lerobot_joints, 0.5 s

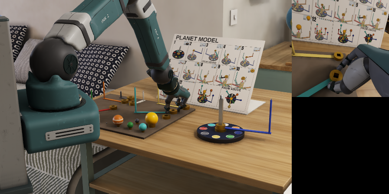R joints -32 56 95 -16 39, 595 378 843, -2 44 -90, 100 4 0, 24, tips 16 15 124, 15 64 125, 7 45 63. Torso joints 677. Base. Camera -169 -1032 1372, 40 87 -29, 91 -42 -3
{"j1.pos": -32.3, "j2.pos": 56.2, "j3.pos": 95.5, "j4.pos": -15.6, "j5.pos": 39.0, "grip.pos": 25, "thumb_x.pos": 15.8, "thumb_y.pos": 15.4, "thumb_z.pos": 124.3, "index_x.pos": 15.3, "index_y.pos": 63.9, "index_z.pos": 125.2, "middle_x.pos": 6.8, "middle_y.pos": 44.9, "middle_z.pos": 63.0, "t1.pos": 676.9, "forward.pos": 0.0, "left.pos": 0.0, "turn_left.pos": 0.0}

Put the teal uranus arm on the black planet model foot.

{"j1.pos": -32.4, "j2.pos": 56.2, "j3.pos": 95.4, "j4.pos": -15.6, "j5.pos": 39.1, "grip.pos": 33, "thumb_x.pos": 15.6, "thumb_y.pos": 16.4, "thumb_z.pos": 124.3, "index_x.pos": 15.3, "index_y.pos": 79.8, "index_z.pos": 125.1, "middle_x.pos": 6.4, "middle_y.pos": 43.5, "middle_z.pos": 73.9, "t1.pos": 676.9, "forward.pos": 0.0, "left.pos": 0.0, "turn_left.pos": 0.0}
